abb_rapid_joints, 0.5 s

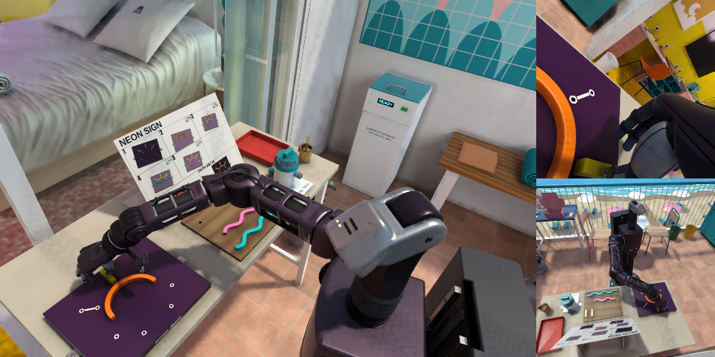R joints 89 25 -103 72 80 -32 -2, 653 -31 51, 26 -6 -96, 61 79 12, 27, tips 12 10 104, 19 53 107, 3 48 105, -7 27 56, -16 28 53. Torso joints 625. Base. Camera 139 314 812, 21 -74 -64, -94 -33 8
MoveAbsJ [88.6,25.1,-102.9,71.7,80.1,-32.2,-1.9], vmax, fine, tool0;
g_MoveTo 27.2;
Set_thumb [12.1,10.5,104.4];
Set_index [19.4,52.8,106.8];
Set_middle [3.3,47.7,104.6];
Set_ring [-7.3,27.1,56.4];
Set_little [-16.4,28.3,52.5];
Set_torso [625.2];
Set_base [0.0,0.0,0.0];

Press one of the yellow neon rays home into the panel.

MoveAbsJ [85.8,24.0,-103.0,69.1,79.2,-30.1,-3.2], vmax, fine, tool0;
g_MoveTo 10.4;
Set_thumb [18.2,23.2,103.9];
Set_index [19.4,53.0,106.8];
Set_middle [3.3,47.9,104.6];
Set_ring [-8.0,27.5,57.2];
Set_little [-15.7,28.5,52.3];
Set_base [0.0,0.2,0.0];
